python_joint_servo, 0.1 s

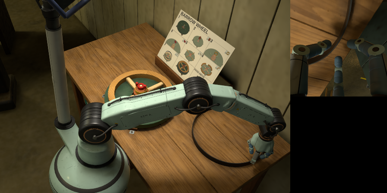R joints 30 59 56 4 59 65, 562 -333 63, 0 0 -100, -12 -99 0, 37, tips 0 -25 147, 24 14 147, -23 13 147. Torso joints 291. Base. Camera -241 -675 1207, 37 58 -73, 84 -54 0
arm.servo_j([0.521, 1.037, 0.973, 0.070, 1.031, 1.134])
arm.gripper.move(0.037)
arm.move_thumb(0.000, -0.025, 0.147)
arm.move_index(0.024, 0.014, 0.147)
arm.move_middle(-0.023, 0.013, 0.147)
torso.move(0.291)
base.move(0.000, 0.000, 0.000)

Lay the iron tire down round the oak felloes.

arm.servo_j([0.520, 1.081, 0.956, 0.071, 1.003, 1.132])
arm.gripper.move(0.029)
arm.move_thumb(0.000, -0.021, 0.146)
arm.move_index(0.020, 0.012, 0.147)
arm.move_middle(-0.020, 0.011, 0.147)
